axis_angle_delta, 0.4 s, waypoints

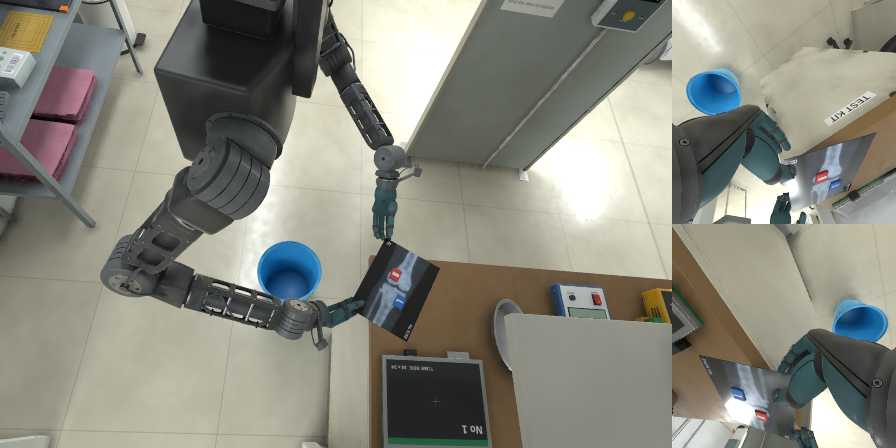R 352 -270 861, 80 60 -8, -4 -9 -99, 26, tips 15 26 125, 21 67 125, 4 68 125, -12 66 122. L 405 -39 863, 19 -98 -9, -2 -9 100, 25, tips 15 -27 124, 21 -64 126, 4 -68 125, -12 -67 122. Base. Camera 188 -551 1910, 5 43 -90, 97 19 15

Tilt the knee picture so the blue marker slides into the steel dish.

right position: -0.1 0.1 0.1; rotation: 0.18 -0.26 -0.95 0.5; gripper: 1.3; thumb: 0.0 0.7 0.0; index: 0.0 -0.8 0.0; middle: 0.0 -0.6 0.0; ring: 0.0 -0.9 0.0
left position: 0.6 -3.4 -0.2; rotation: 0.21 -0.12 -0.97 0.7; gripper: 1.2; thumb: 0.0 -0.5 0.0; index: 0.0 0.9 0.0; middle: 0.0 0.6 0.0; ring: 0.0 0.8 0.0
base: 0.0 0.0 0.0
